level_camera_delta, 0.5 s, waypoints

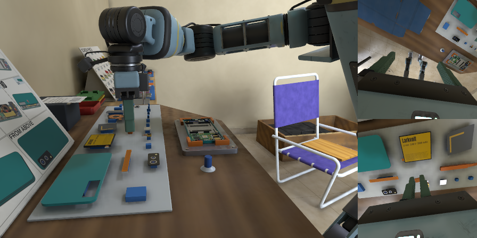R -111 177 533, 0 100 0, -20 0 98, 14. L 93 -58 235, 0 100 0, -35 0 94, 110. Base. Camera 226, 0 30 96, 100 1 0

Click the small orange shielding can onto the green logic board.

R561494508500431499497 L500500500 B500500500
